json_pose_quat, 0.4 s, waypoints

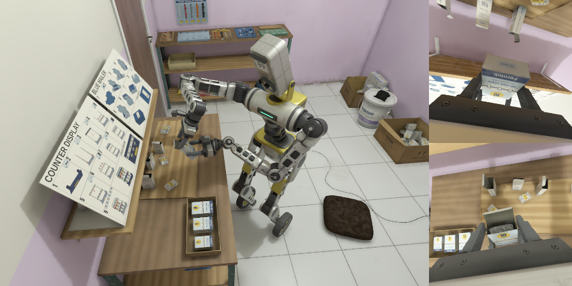R 477 -240 276, 41 -29 -87, -57 -82 1, 65. L 453 -223 213, 82 -57 1, 57 82 -1, 67. Base. Camera 965 527 1104, -49 -53 -69, -70 71 -4
{"right": {"position": [0.477, -0.240, 0.276], "rotation": [0.079, 0.923, -0.286, 0.246], "gripper": 0.065}, "left": {"position": [0.453, -0.223, 0.213], "rotation": [0.676, 0.208, 0.674, -0.215], "gripper": 0.067}, "base": [0.000, 0.000, 0.000]}

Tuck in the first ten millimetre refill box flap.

{"right": {"position": [0.480, -0.241, 0.279], "rotation": [0.072, 0.927, -0.288, 0.227]}, "left": {"rotation": [0.676, 0.208, 0.673, -0.216], "gripper": 0.064}}
